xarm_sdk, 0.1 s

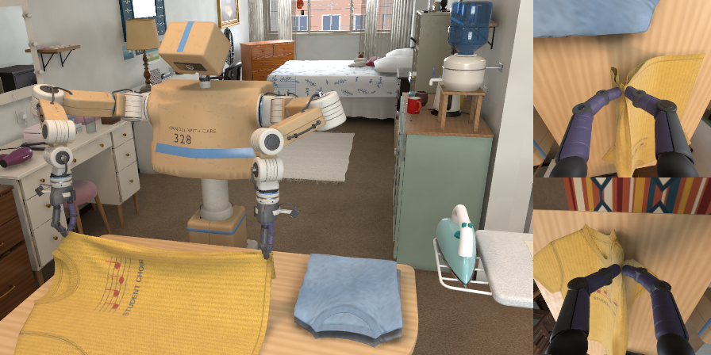R 448 -314 166, 13 0 -99, -99 0 -13, 0, tips 0 -10 144, 0 7 144. L 450 315 167, 13 0 -99, 99 0 13, 2, tips 0 11 144, 0 -8 144. Base. Camera 1523 600 831, -90 -24 -37, -24 97 -3
right.set_servo_cartesian([447.6, -313.7, 165.8, -172.6, 0.0, -90.2])
right.set_gripper_position(0)
right.move_thumb(0.0, -9.6, 143.7)
right.move_index(0.0, 6.9, 143.5)
left.set_servo_cartesian([450.1, 314.5, 166.6, 172.6, 0.2, 90.0])
left.set_gripper_position(12)
left.move_thumb(0.0, 10.6, 144.3)
left.move_index(0.0, -7.8, 143.8)
base.move(0.0, 0.0, 0.0)

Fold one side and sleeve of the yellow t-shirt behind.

right.set_servo_cartesian([463.8, -314.2, 190.4, -171.1, 0.0, -90.2])
right.move_thumb(0.0, 13.2, 130.6)
right.move_index(0.0, -25.0, 122.6)
left.set_servo_cartesian([466.4, 314.1, 192.3, 171.1, 0.1, 90.0])
left.set_gripper_position(0)
left.move_thumb(0.0, -13.4, 130.3)
left.move_index(0.0, 24.7, 122.8)
base.move(0.2, -0.1, 0.0)
